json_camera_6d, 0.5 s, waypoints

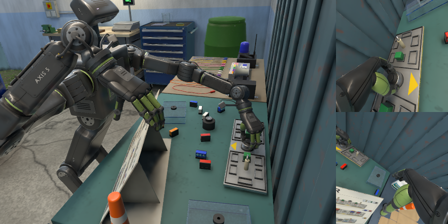R -74 17 572, 5 88 48, 95 11 -29, 96, tips 15 -12 123, 21 106 124, 4 106 125, -13 107 122, -28 104 102. L 346 137 1008, 6 88 47, -36 -42 83, 37, tips 15 -20 124, 24 -72 125, 6 -73 125, -10 -43 56, -22 -41 51. Base. Camera 660, -5 -88 -48
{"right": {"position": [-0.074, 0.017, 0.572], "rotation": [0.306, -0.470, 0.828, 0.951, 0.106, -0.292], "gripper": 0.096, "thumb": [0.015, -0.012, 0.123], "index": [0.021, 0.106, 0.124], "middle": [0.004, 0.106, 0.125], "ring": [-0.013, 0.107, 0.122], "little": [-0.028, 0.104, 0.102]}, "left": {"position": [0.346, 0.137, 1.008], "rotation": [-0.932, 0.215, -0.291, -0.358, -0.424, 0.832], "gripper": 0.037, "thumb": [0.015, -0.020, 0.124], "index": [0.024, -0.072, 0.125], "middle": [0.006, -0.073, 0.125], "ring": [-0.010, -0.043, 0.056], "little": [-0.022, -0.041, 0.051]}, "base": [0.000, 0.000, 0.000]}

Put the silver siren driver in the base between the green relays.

{"right": {"position": [-0.074, 0.017, 0.572], "rotation": [0.306, -0.470, 0.828, 0.951, 0.105, -0.292], "gripper": 0.096, "thumb": [0.015, -0.012, 0.123], "index": [0.021, 0.106, 0.124], "middle": [0.004, 0.106, 0.125], "ring": [-0.013, 0.107, 0.122], "little": [-0.028, 0.104, 0.102]}, "left": {"position": [0.345, 0.125, 1.002], "rotation": [-0.932, 0.215, -0.291, -0.358, -0.425, 0.832], "gripper": 0.047, "thumb": [0.014, -0.014, 0.124], "index": [0.024, -0.078, 0.125], "middle": [0.006, -0.079, 0.125], "ring": [-0.010, -0.044, 0.055], "little": [-0.021, -0.041, 0.051]}, "base": [0.000, 0.000, 0.000]}
